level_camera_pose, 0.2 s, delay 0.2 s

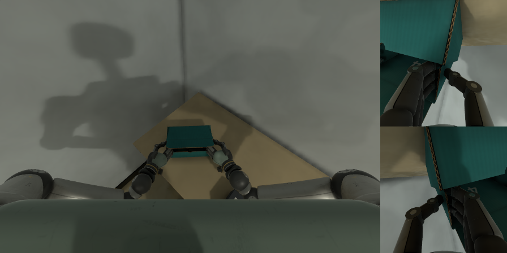R 113 668 339, -35 29 89, -93 -14 -33, 0, tips 0 -8 144, 23 5 146, 0 7 146, -23 8 147. L -117 670 328, 32 29 90, -95 13 30, 0, tips 0 8 144, 23 -6 147, 0 -7 146, -23 -7 147. Base. Head 0 57. Camera 776, 0 84 54, 100 0 0
R528667335465529589407486467000t500500500i500500500m500500500r500500500 L471668332532529590405513530000t500500500i500500500m500500500r500500500 B500500500 E500500

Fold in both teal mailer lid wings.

R529666335464531588407487466000t500499500i500500499m500501500r500501500 L471666333533531589406513530000t500501500i500499501m500499500r500499500
